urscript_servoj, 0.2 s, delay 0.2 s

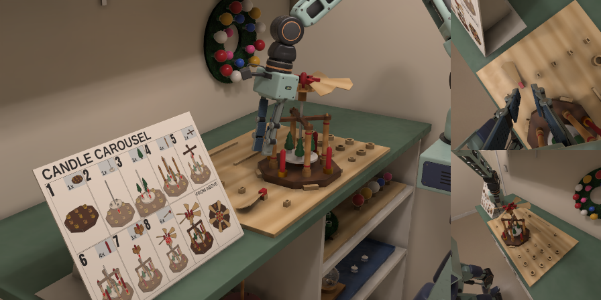R joints 21 34 55 113 -30 40 -21, 461 225 150, 8 21 -97, 94 -35 0, 28. Torso joints 416. Base. Camera -272 1395 649, 55 -76 -35, -81 -59 0
servoj([0.3674, 0.5977, 0.9526, 1.9644, -0.5172, 0.6901, -0.3730])
rq_move(204)
set_torso([0.416])
set_base([0.000, 0.000, 0.0000])

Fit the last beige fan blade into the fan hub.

servoj([0.3168, 0.7659, 0.9345, 1.9535, -0.6546, 0.6585, -0.6089])
